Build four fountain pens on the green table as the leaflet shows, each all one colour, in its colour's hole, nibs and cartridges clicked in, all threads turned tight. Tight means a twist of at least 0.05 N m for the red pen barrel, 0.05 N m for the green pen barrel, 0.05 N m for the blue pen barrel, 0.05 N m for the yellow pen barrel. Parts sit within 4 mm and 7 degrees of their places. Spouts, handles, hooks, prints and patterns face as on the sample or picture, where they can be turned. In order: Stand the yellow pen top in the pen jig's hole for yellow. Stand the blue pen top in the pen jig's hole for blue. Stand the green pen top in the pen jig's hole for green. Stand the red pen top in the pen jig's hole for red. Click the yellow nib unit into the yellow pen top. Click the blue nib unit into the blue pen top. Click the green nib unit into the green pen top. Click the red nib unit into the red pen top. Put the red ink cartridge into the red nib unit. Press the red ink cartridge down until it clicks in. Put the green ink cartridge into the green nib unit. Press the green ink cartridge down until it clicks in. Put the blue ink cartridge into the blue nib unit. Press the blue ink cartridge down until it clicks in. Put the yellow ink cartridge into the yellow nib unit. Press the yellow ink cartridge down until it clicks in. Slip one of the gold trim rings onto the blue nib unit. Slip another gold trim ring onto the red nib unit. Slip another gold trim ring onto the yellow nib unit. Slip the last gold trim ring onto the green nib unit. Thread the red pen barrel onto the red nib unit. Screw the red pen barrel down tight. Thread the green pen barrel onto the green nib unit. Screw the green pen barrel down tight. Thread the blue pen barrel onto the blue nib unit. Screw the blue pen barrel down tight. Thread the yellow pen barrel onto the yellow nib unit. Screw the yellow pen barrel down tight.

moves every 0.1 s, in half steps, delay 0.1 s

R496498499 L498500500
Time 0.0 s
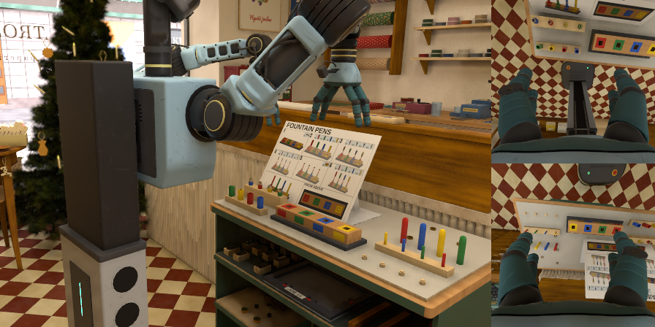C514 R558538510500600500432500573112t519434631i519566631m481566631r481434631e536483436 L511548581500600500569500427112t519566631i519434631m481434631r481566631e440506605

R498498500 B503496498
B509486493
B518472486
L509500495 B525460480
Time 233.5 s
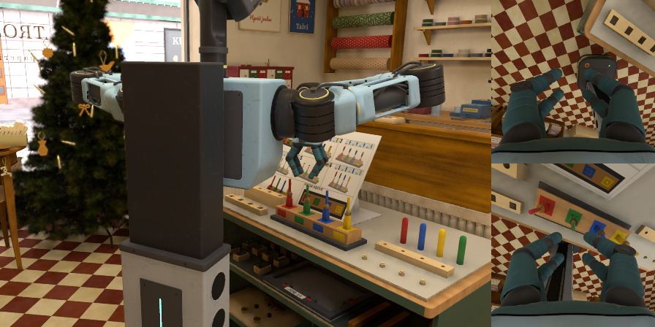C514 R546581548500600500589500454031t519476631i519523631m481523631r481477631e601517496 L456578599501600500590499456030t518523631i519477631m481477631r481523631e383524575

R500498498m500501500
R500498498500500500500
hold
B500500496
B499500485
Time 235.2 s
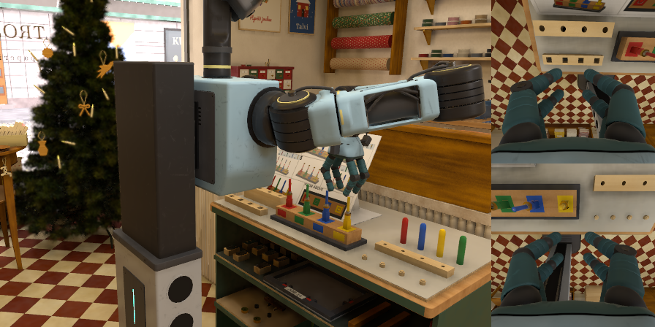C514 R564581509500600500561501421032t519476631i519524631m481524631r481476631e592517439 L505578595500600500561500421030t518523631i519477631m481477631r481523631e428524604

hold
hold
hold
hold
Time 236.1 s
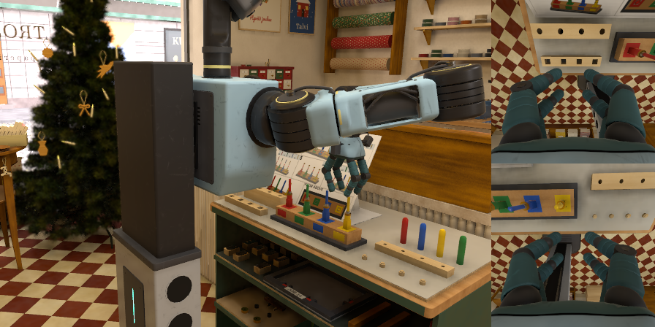C514 R565581509500600500560500420032t519476631i519524631m481524631r481476631e591517437 L506578595500600499561499421030t518523631i519477631m481477631r481523631e430524604

R572506521500518500500
R599508529500524500500
R620510534500528498500
R632514538500530498500
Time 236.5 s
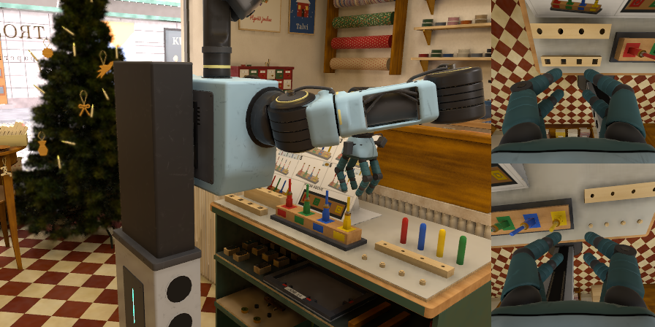C514 R577582513499600500551500414032t519476631i519524631m481524631r481476631e592519438 L506578595500600500561499421030t518523631i519477631m481477631r481523631e430524604

R634518538500532498500e505508537
R616534536500528498500
R595552528500524498500
R564572518
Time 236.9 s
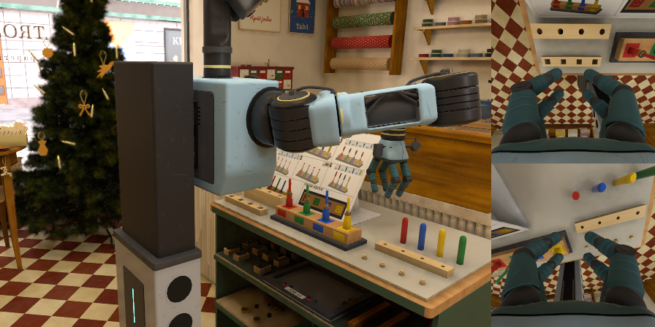C514 R599586519499600499536500407032t519476631i519524631m481524631r481476631e592522445 L506578595500600500561499421030t518523631i519477631m481477631r481523631e430524604

R539578510503510496500
R518566505
R506546501
R500526500
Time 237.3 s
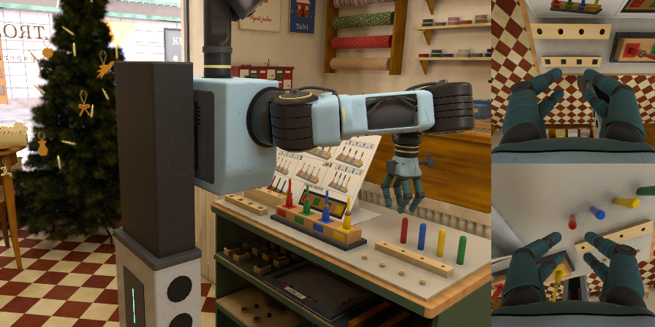C514 R606598521499600500530500405032t519476631i519524631m481524631r481476631e593526448 L506578595500600499561499421030t518523631i519477631m481477631r481523631e430524604

R498514500
hold
hold
R498500498
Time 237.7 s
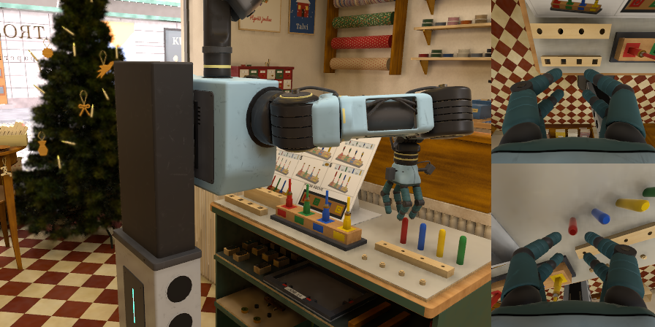C514 R606601522500600500530500405032t519476631i519524631m481524631r481476631e593527448 L506578595500600499561499421030t518523631i519477631m481477631r481523631e430524604

hold
hold
R500510498
R500520498
R500532500
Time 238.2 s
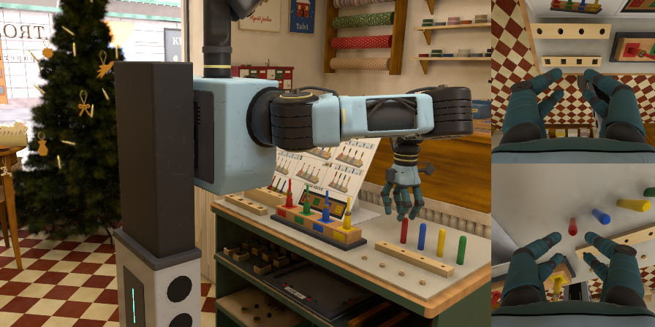C514 R606603522500600500530500405032t519476631i519524631m481524631r481476631e593528448 L506578595500600499561499421030t518523631i519477631m481477631r481523631e430524604

R500534500
R500532498
R498524498
R498512498500500500500
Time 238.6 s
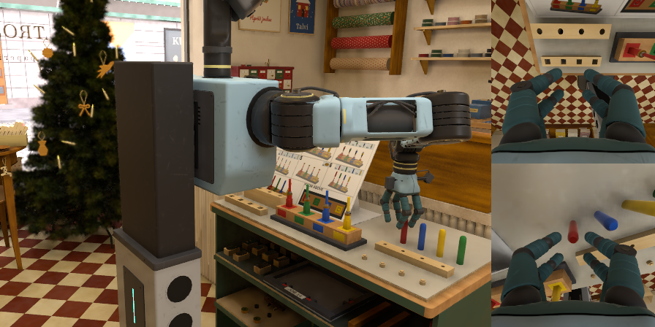C514 R606608522500600500530500405032t519476631i519524631m481524631r481476631e593530449 L506578595500600499561499421030t518523631i519477631m481477631r481523631e430524604

hold
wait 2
Rt500505500i500490500m500489500r500510500
R500498498
Rt500506500i500495500m500494500r500505500
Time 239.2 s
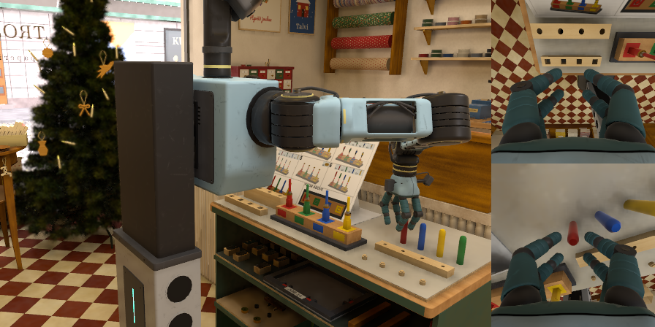C514 R606609522500600500530500405026t519478631i519520631m481520631r481480631e593531450 L506578595500600499561499421030t518523631i519477631m481477631r481523631e430524604

Rt500506500i500495500m500496500r500504500
R498500498t500505500
Rt500503499i500494498m500493498r500506498
Rt500506497i500489496m500488495r500511496
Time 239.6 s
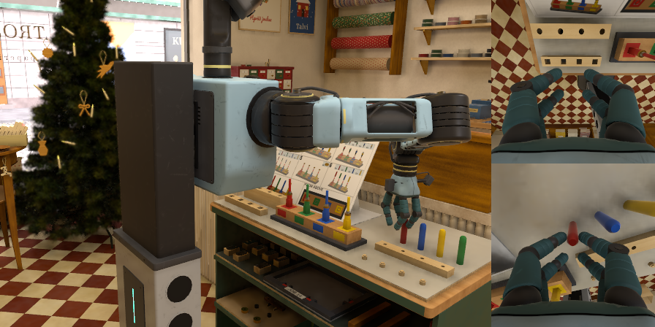C514 R606609522500600500530500405014t519485631i519515631m481514631r481485631e593531450 L506578595500600499561499421030t518523631i519477631m481477631r481523631e430524604

R498498498t500508496i500486494m500486494r500514494
R498488498r500511496
R498472498
R498442498t500507498i500488496m500494498
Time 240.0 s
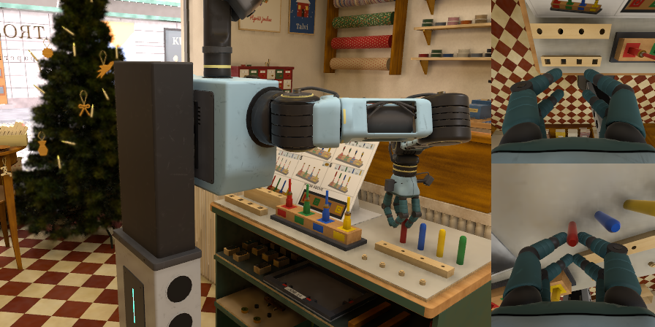C514 R606608522500600500530500405011t519486630i519513630m481506628r481493628e593530449 L506578595500600499561499421030t518523631i519477631m481477631r481523631e430524604

R498416498
R500394498e497456493
R498384500500498500500e495452493
R494378501500494500500e493448495
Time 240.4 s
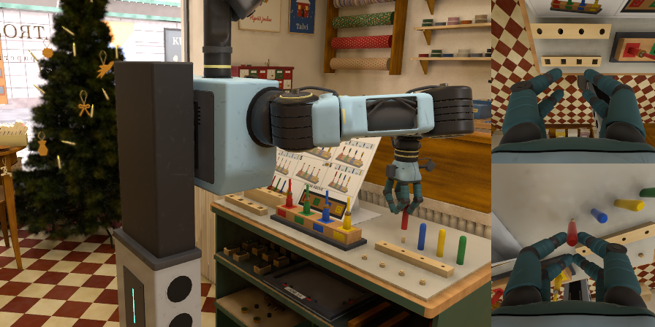C514 R606594522500600500530500405011t519486630i519512631m481506629r481493629e593523447 L506578595500600499561499421030t518523631i519477631m481477631r481523631e430524604

R487380504500486502500
R474392508500468502500t500506498i500489496m500495498r500505498
R459410516498448502500i500490496
R437436527498420500500r500504498
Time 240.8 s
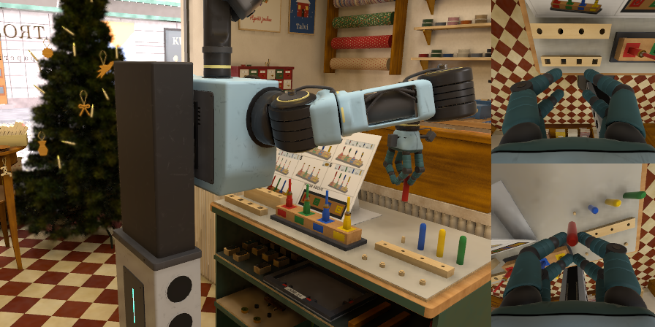C514 R604575523500600501541501409011t519485630i519512631m481506629r481493629e591516447 L506578595500600499561499421030t518523631i519477631m481477631r481523631e430524604

R422460537500398500500t500505498i500491496m500496498
R412482545500382500500
R410494549500376500500e494496554
R409500553500372500500t500507498i500490496m500495498r500505498e491498561
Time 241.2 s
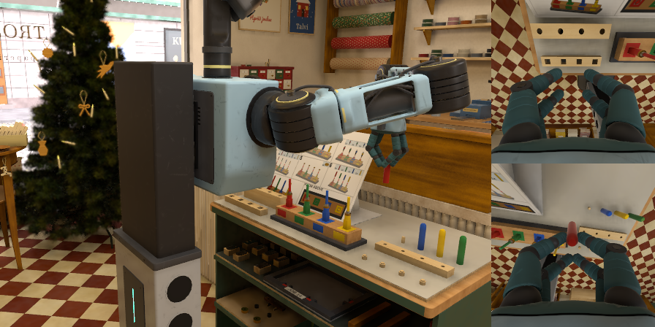C514 R591568529500600500584500446011t519485630i519512631m481506629r481493629e591515454 L506578595500600499561499421030t518523631i519477631m481477631r481523631e430524604

R409500557500372502500i500489495m500494497r500506497e488500567
R410500561500370502500t500508497i500488495m500493497r500507497e485506571
R410498563502372502500e480506578
R409500567502370502500m500494497e473508583
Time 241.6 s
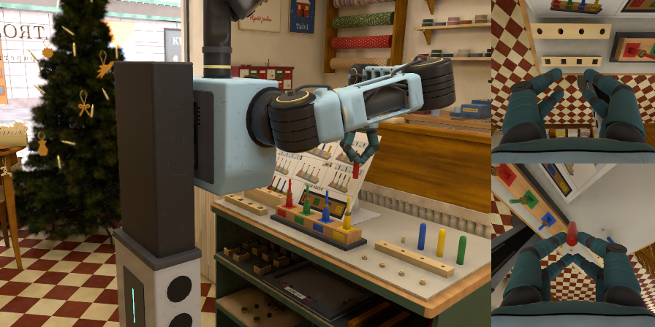C514 R576568539500600499598500518011t519485630i519512630m481505629r481493629e588515466 L506578595500600500561499421030t518523631i519477631m481477631r481523631e430524604

R406500571502372500500t500507498i500489496r500506498
R406498575502372500500
R404498577502372500500
R404498577502376502500
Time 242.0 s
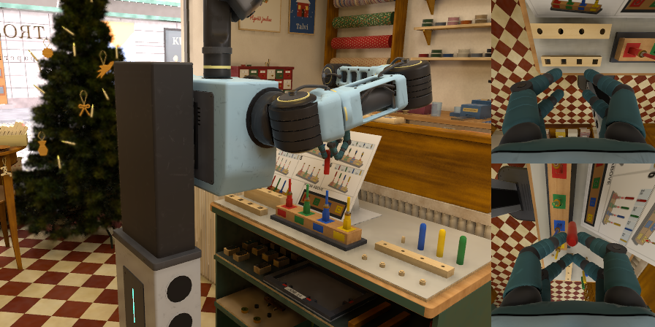C514 R562568550500600499567500575011t519485631i519512631m481505628r481493629e584516477 L506578595500600500561499421030t518523631i519477631m481477631r481523631e430525604

R406500571502382500500t500505498i500491496m500497498r500504498
R418502561502402500500t500504499i500493498m500499500r500502500
R435504545502422500500t500503499i500495498m500500501r500500499
R459508528502452500500m500499500
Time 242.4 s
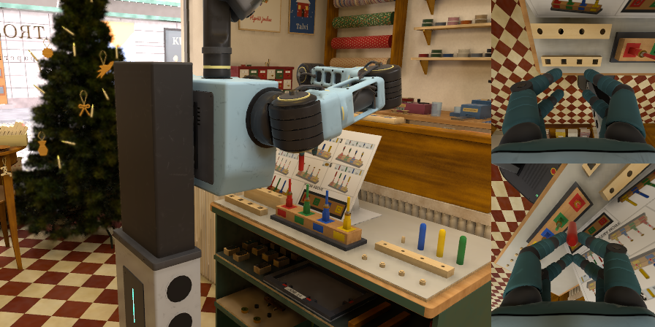C514 R545568564500600499498501600011t519485631i519513631m481506629r481493629e572518494 L506578595500600499561499421030t518523631i519477631m481477631r481523631e430524605

R478514513502474500500t500502499i500495498m500499500r500499500
R491514503i500496499m500501500
R496510497502496500500t500503499i500495498m500500499
R498506498t500506498i500491496m500496498r500505498
